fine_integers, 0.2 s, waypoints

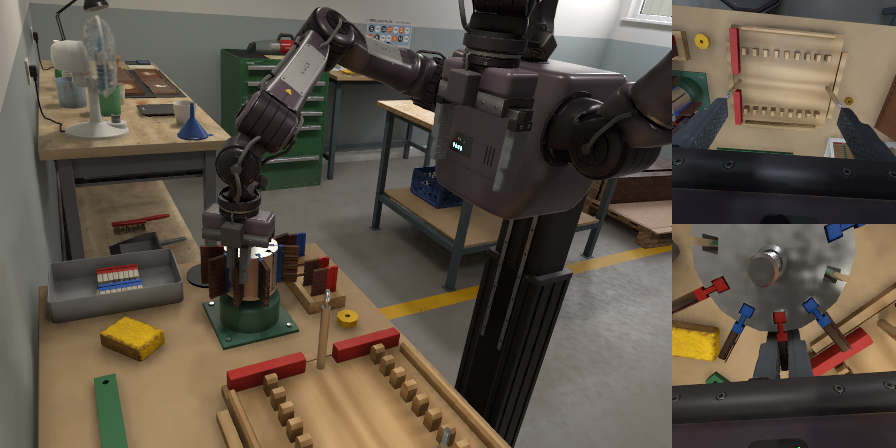R 582 -37 143, 0 -1 -100, -81 58 0, 7. L 375 240 423, 0 0 -100, 0 100 0, 110. Base. Camera 812 688 609, -45 -79 -43, -89 46 9
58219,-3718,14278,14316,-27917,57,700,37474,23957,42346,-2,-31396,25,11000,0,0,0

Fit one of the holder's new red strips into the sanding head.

58178,-3791,14297,14314,-27924,57,0,37457,23949,42351,-1,-31395,-4,11000,2,6,2
